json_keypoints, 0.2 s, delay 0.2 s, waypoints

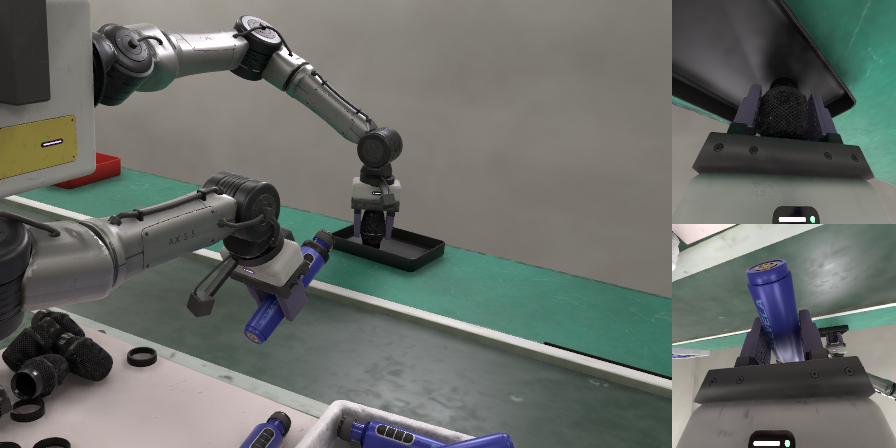R 471 87 134, 6 50 -87, -99 12 0, 36. L 329 660 41, 0 -1 -100, -88 -47 1, 52. Camera 985 -750 581, -44 84 -32, 87 48 7
{"right": {"points": [463.6, 26.9, 238.2, 499.1, 83.1, 134.5, 443.3, 89.9, 134.3]}, "left": {"points": [329.3, 660.4, 161.5, 297.3, 643.0, 41.7, 360.5, 676.7, 41.3]}}

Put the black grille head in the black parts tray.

{"right": {"points": [463.0, 27.0, 239.4, 480.8, 84.6, 135.1, 460.7, 87.1, 135.0]}, "left": {"points": [329.3, 659.8, 161.4, 288.8, 637.9, 41.5, 369.6, 680.9, 41.3]}}
